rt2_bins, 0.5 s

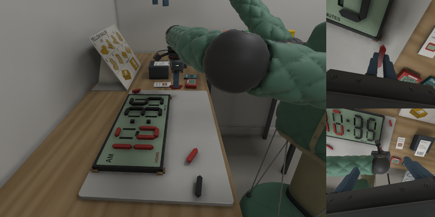R 555 -419 408, 0 0 -100, 0 -100 0, 110. L 496 -405 72, 0 0 -100, -27 -96 0, 13. Camera 832 403 450, -28 -82 -50, -94 33 -3

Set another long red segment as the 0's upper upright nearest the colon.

0 128 128 128 128 128 128 0 197 182 129 127 128 119 255
